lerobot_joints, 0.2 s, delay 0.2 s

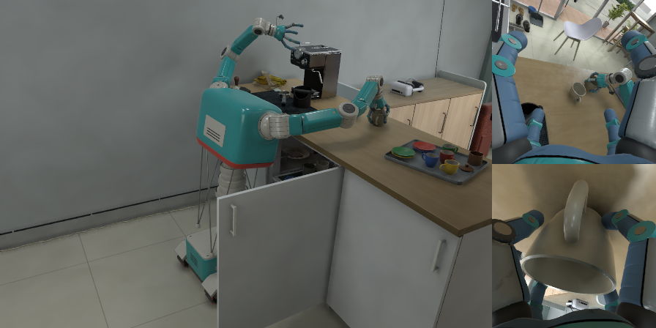R joints 96 43 -45 50 65 -93 -55, 712 -285 891, 37 0 -93, 19 98 8, 80, tips 0 -49 123, 45 0 123, 0 44 123, -46 0 123. L joints 116 73 -40 107 -99 72 30, 491 163 1240, 84 -48 -24, 10 -31 95, 120, tips 0 67 123, 66 0 123, 0 -66 123, -67 0 123. Torso joints 222. Base. Camera -1029 -1687 1618, 50 75 -43, 84 -54 3
{"right_j1.pos": 95.7, "right_j2.pos": 42.5, "right_j3.pos": -45.2, "right_j4.pos": 49.5, "right_j5.pos": 64.9, "right_j6.pos": -92.6, "right_j7.pos": -55.4, "right_grip.pos": 63, "right_thumb_x.pos": 0.0, "right_thumb_y.pos": -48.5, "right_thumb_z.pos": 123.1, "right_index_x.pos": 45.2, "right_index_y.pos": 0.0, "right_index_z.pos": 123.0, "right_middle_x.pos": 0.0, "right_middle_y.pos": 44.5, "right_middle_z.pos": 123.0, "right_ring_x.pos": -45.9, "right_ring_y.pos": 0.0, "right_ring_z.pos": 123.2, "left_j1.pos": 116.3, "left_j2.pos": 73.2, "left_j3.pos": -40.1, "left_j4.pos": 106.8, "left_j5.pos": -98.6, "left_j6.pos": 71.6, "left_j7.pos": 30.2, "left_grip.pos": 95, "left_thumb_x.pos": 0.0, "left_thumb_y.pos": 66.7, "left_thumb_z.pos": 123.1, "left_index_x.pos": 66.3, "left_index_y.pos": 0.0, "left_index_z.pos": 123.4, "left_middle_x.pos": 0.0, "left_middle_y.pos": -66.3, "left_middle_z.pos": 123.1, "left_ring_x.pos": -66.7, "left_ring_y.pos": 0.0, "left_ring_z.pos": 123.3, "t1.pos": 222.5, "forward.pos": 0.0, "left.pos": 0.0, "turn_left.pos": 0.0}

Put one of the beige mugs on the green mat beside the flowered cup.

{"right_j1.pos": 95.6, "right_j2.pos": 42.5, "right_j3.pos": -45.2, "right_j4.pos": 49.6, "right_j5.pos": 64.9, "right_j6.pos": -92.6, "right_j7.pos": -55.4, "right_grip.pos": 47, "right_thumb_x.pos": 0.0, "right_thumb_y.pos": -40.7, "right_thumb_z.pos": 123.1, "right_index_x.pos": 45.3, "right_index_y.pos": 0.0, "right_index_z.pos": 123.1, "right_middle_x.pos": 0.0, "right_middle_y.pos": 44.3, "right_middle_z.pos": 123.0, "right_ring_x.pos": -47.8, "right_ring_y.pos": 0.0, "right_ring_z.pos": 123.2, "left_j1.pos": 116.3, "left_j2.pos": 73.2, "left_j3.pos": -40.1, "left_j4.pos": 106.8, "left_j5.pos": -98.6, "left_j6.pos": 71.6, "left_j7.pos": 30.2, "left_grip.pos": 95, "left_thumb_x.pos": 0.0, "left_thumb_y.pos": 66.7, "left_thumb_z.pos": 123.2, "left_index_x.pos": 66.6, "left_index_y.pos": 0.0, "left_index_z.pos": 123.3, "left_middle_x.pos": 0.0, "left_middle_y.pos": -66.7, "left_middle_z.pos": 123.0, "left_ring_x.pos": -66.3, "left_ring_y.pos": 0.0, "left_ring_z.pos": 123.2, "t1.pos": 222.5, "forward.pos": 0.1, "left.pos": 0.0, "turn_left.pos": 0.0}
